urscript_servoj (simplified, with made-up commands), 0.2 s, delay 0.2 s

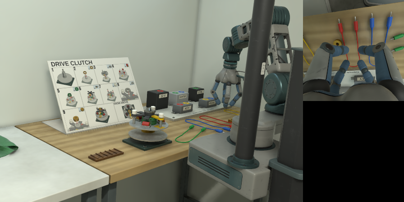R joints 81 -66 20 102 2 53 -68, 475 -282 927, 7 -4 -100, 63 78 1, 39, tips 0 -29 158, 29 0 157, 0 28 158, -28 0 158. Torso joints 564. Base. Camera -763 976 1315, 80 -55 -23, -55 -83 7
servoj([1.4180, -1.1465, 0.3532, 1.7765, 0.0380, 0.9336, -1.1918])
rq_move(194)
set_thumb([0.000, -0.029, 0.158])
set_index([0.029, 0.000, 0.157])
set_middle([0.000, 0.028, 0.158])
set_ring([-0.028, 0.000, 0.158])
set_torso([0.564])
set_base([0.000, 0.000, 0.0000])

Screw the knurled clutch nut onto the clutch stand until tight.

servoj([1.3771, -0.9404, 0.5671, 1.5612, 0.0007, 1.0101, -1.4719])
rq_move(195)
set_thumb([0.000, -0.030, 0.158])
set_middle([0.000, 0.029, 0.158])
set_ring([-0.029, 0.000, 0.158])
set_base([0.000, 0.000, -0.0002])
